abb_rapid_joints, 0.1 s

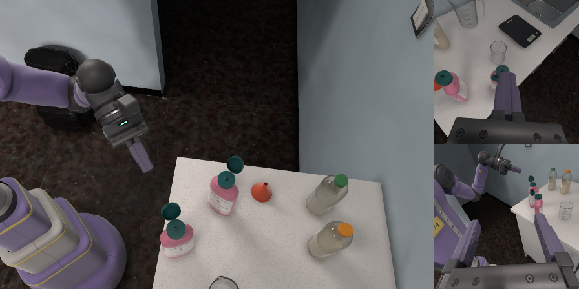R joints 53 43 -19 86 -43 89 -49, 349 -121 442, -15 99 -7, 98 15 -10, 68. L joints -3 38 46 134 -120 84 -2, 328 333 349, 88 -6 -47, -7 -100 -2, 0. Torso joints 562. Camera 591 239 898, -35 35 -87, 63 78 7
T_ROB_R: MoveAbsJ [53.0,43.1,-18.9,85.6,-42.9,88.9,-49.3], vmax, fine, tool0;
T_ROB_R: g_MoveTo 68.0;
T_ROB_L: MoveAbsJ [-2.7,38.0,46.1,133.8,-120.0,83.8,-2.4], vmax, fine, tool0;
T_ROB_L: g_MoveTo 0.0;
Set_torso [562.5];

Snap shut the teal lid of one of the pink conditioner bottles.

T_ROB_L: MoveAbsJ [-5.1,36.2,39.8,129.0,-127.8,80.9,-2.9], vmax, fine, tool0;
T_ROB_L: g_MoveTo 0.3;
